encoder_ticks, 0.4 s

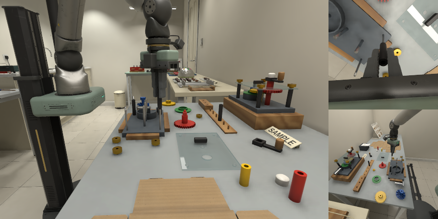R joints 51 32 14 96 -10 53 -78, 453 -348 934, 0 0 -100, 71 -71 0, 13. Torso joints 492. Base. Camera 441 -856 1029, 5 96 -28, 100 -5 -1
2625,2415,2212,3138,1940,2653,1162,13,492,0,0,2048

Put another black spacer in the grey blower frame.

2623,2426,2209,3141,1936,2638,1164,0,492,0,0,2048
